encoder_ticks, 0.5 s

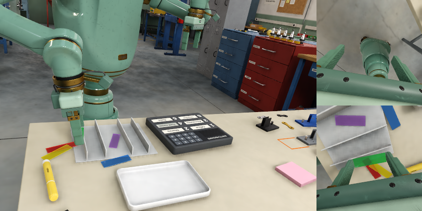R joints 10 74 -21 101 102 -83 -8, 386 -455 53, 9 15 -98, 73 -69 -4, 74. L joints 71 41 -58 126 141 -147 137, 379 172 226, 0 0 -100, 0 -100 0, 110. Torso joints 345. Camera 815 -852 381, -44 82 -38, 85 52 14
2160,2895,1814,3199,3209,1107,1955,74,2853,2515,1385,3481,3656,375,3610,110,345

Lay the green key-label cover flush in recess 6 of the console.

2439,2685,1601,3273,3121,811,2736,68,2852,2515,1385,3481,3656,375,3610,110,345
